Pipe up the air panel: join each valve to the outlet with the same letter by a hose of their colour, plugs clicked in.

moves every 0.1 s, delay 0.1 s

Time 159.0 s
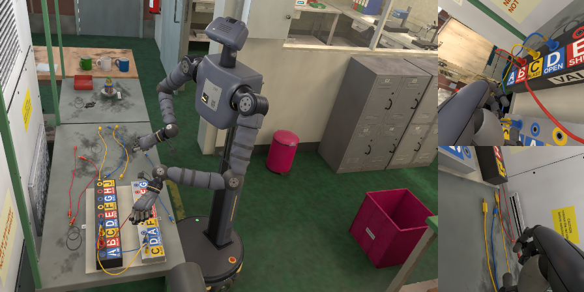C534 R431791652448579533428481433023t517521606i517573607m506544574r490540566l479539560e454732728 L460787522514592464561520577023t516480606i517427607m506457574r490460566l479461560e549747558

R509509514511505498500 L520500530491506485500
R508508515511505498500 L521502530492507485500
R508508514510505498500 L523506528493507485500
R508508514509505497500 L525511526494508485500
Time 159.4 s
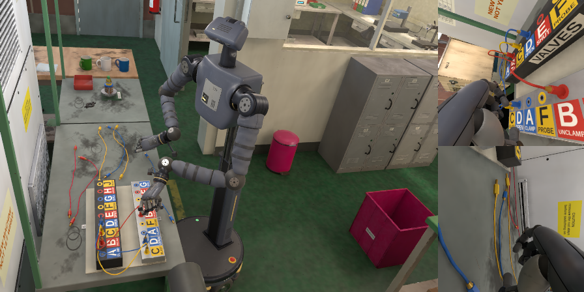C534 R435795661453572551422494437023t517521606i517573607m506544574r490540566l479539560e458736725 L470787537531580449573514567023t516480606i517427607m506457574r490460566l479461560e553749563

R508508514509504496500 L527517524496510485500
R508508514509504496500 L529522522497510484500e515502500
R507506512508504496500 L528524519497510485500
R505504508506503497500 L526524516498510487500
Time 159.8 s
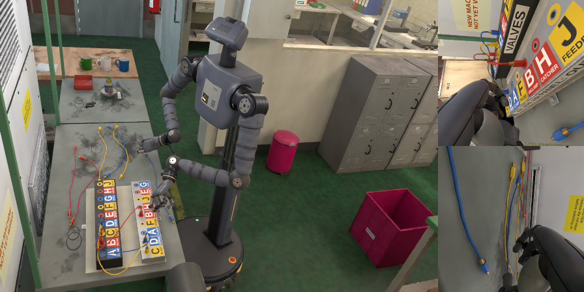C534 R438798667459567562419505442023t517521606i517573607m506544574r490540566l479539560e459738725 L480793547540570441582501557023t516480606i517427607m506457574r490460566l479461560e558750564

R503503505 L517517510500507491500
R501502502501501499500 L507508504
L501501500500500499500
R499500499500500500500
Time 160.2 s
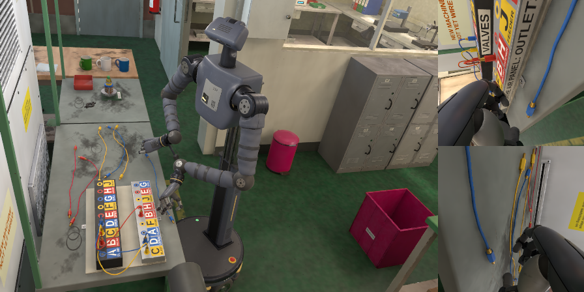C534 R439800669463564567417510445023t517521606i517573607m506544574r490540566l479539560e460738725 L488800552543564436587490548023t516480606i517427607m506457574r490460566l479461560e562751565

hold
hold
R501511501500501500500t501505500i501495500e499502496 L500511500t501495500i501505500
R500521501 L499521500
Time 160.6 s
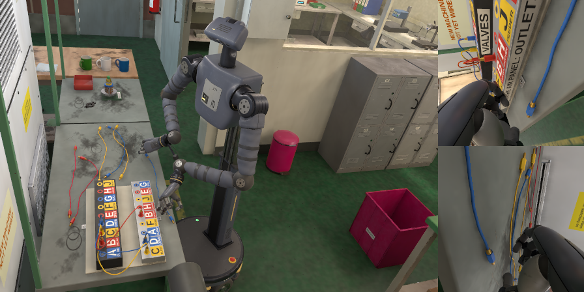C534 R439800669463564567417510445022t517521606i517573607m506544574r490540566l479539560e460739724 L488800552543564436587490548023t517480606i517427608m506457574r490460566l479461560e562751565

R499522501500501500500i500495500 L499522500i500505500
R500517501500501500500t500502500i500495500 L500518501t500498500i500505500
R501513500500501500500i501495500 L501513501i501505500
R501510500t500502500i501495500 L501509500t500498500i501505500
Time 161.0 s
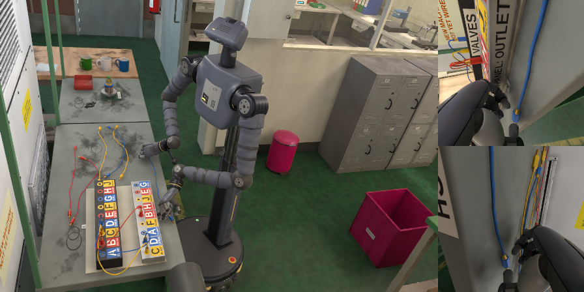C534 R439808670464564568416510446014t517526607i517567608m506544574r490540566l479539560e461740722 L488809552543564436587489548015t517475606i517433608m506457574r490460566l479461560e561751567

R500506500t500503500i500495500 L500506500t500497500i500505500
Rt500504500i500496501 L500505501501500500500t500496500i500504501
R501504501t500504500i500496501 L501505501t500496500i500504501
R501504501500500500500t500504500i500495501 L502505501500500500500t500496500i500505501
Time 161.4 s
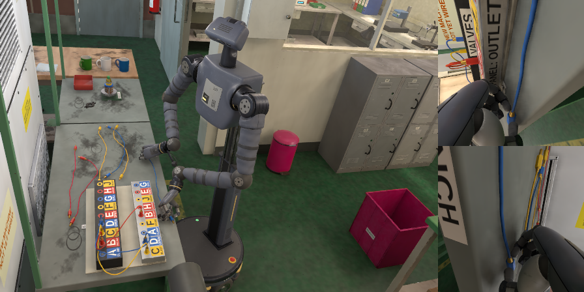C534 R439810669464564568416509447009t517529607i518562608m506544574r490540566l479539560e462741721 L487810551542564436587491548009t517471607i518438607m506457574r490460566l479461560e560751568

R503504502497500505500t500504500 L504505502498500505500t500496500
R505504503495499510500i500495500 L506505503495501510500i501505500
R507503505494499512500t501498500i501495500 L508504504494501512500t501502500i501506500
R507502505493500512500t502507496i502491495m500500499r500500499l500500499 L508503503494500512500t501497498i501505497
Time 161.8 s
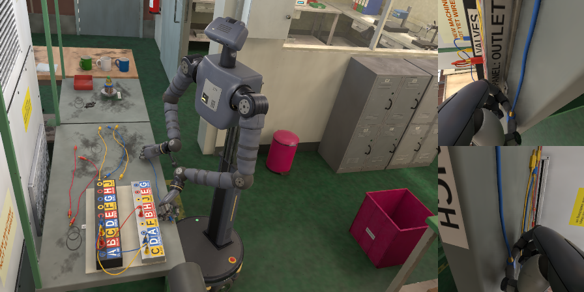C534 R439810669459564565415499447003t517533607i518560608m506544574r490540566l479539560e463742721 L487810552536565433588501548004t517467607i518440609m506457574r490460566l479461560e562752568

R505499504496500508500t503516491i504484489m500500497r500500497l500500497 L506500502496500507500t503488493i503513491m500500498r500500497l500500498
R502496502t505523486i505478483l501500497 L503497501498500502500t504479488i504519485m500500497
Ri505479485m500500497r500500497 Lt504477486i503521484m500500497r500500497l501500497
R499498500500500500500t502521488i504481488m500500497r500500497l501501497 L500498499t503480489i502519488m500500497r500500497
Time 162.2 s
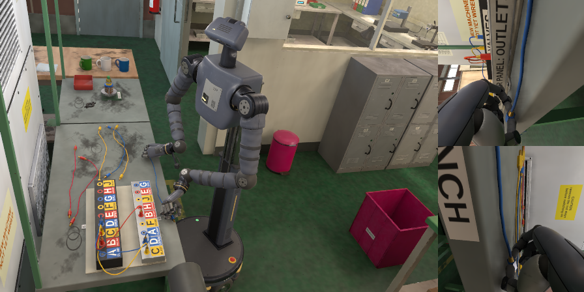C534 R440810671451563560416486447002t518534606i518557607m507544571r490540563l479539557e466742723 L489810553529564429587514548002t517466605i521443607m506457572r490460564l479461558e565752569

Rt500517490i503485491m500500497 Lt502484491i502515491m500500497r500500497l501499497
Rt499512493i502489494m500500497r500500497l500500498 Lt502489494i502511494m500500497r500500497
Rm500500497r500501497l500500498 L500500500i502511494m500500497r500500497l500500498
R498492497499500499500m500500497l500500498 L499493500501500501500t501489494m500500497l500500498e500497494
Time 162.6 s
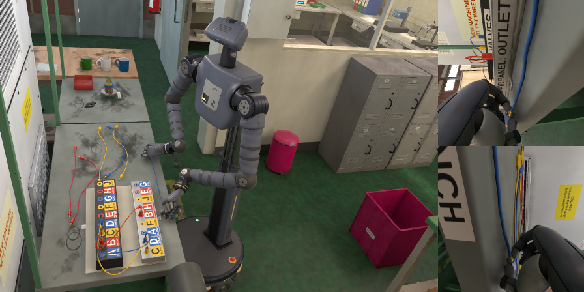C534 R440809671451563560416486447002t519534607i518557608m507544568r490540560l479540554e466742723 L489809552529564428587514548002t518466606i519443608m507457568r490460560l479460555e566752569

R492476493496499496500 L498478499503500502500m500500497r500499497l500500498
R485463487495498493500m500501497r500501498l500501498e479484511 L496463498505500503500
R479458481495498491500e474485507 L495453498506500504500m500499498l500499499
R474458477496498491500e475488501 L492448498505500505500t501486492i503513492r499499499l500499499
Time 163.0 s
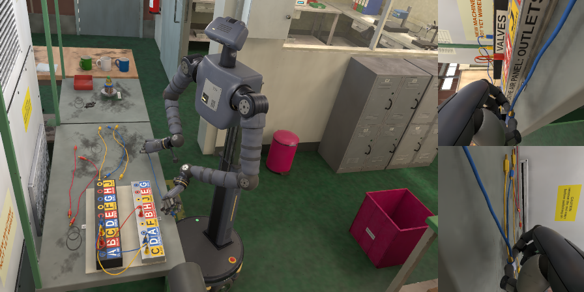C534 R436798666455570556416490446002t519534607i518557608m507544563r490541557l478541552e458736726 L488798552526568432586515548002t518466607i518443608m507456564r491459557l479460552e568749563

R471461474497497491500r499501499l500501499e476491495 L490447496504499505500t501484490i503515490l500499499
R470462472497497491500e476493490 L488448496503499506500t502481489i504517489m500499499r499499499l500499499
R470462471496498491500r499501499e477495486 L486448495502499508500t502479487i504519487r500498499
R471462471496498492500t499512493e478495483 L484449494501499510500t503477485i505521484
